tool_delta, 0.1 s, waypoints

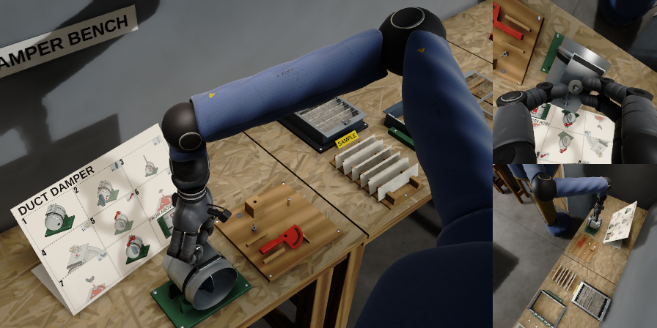R -107 1014 805, 0 100 0, -45 0 -89, 19, tips 0 -22 159, 15 20 160, -15 20 160. Base. Camera 2086, 0 68 73, 100 0 0

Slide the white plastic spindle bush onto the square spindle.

R505487480500500500524t500488501i500513501m500510500 B500500499
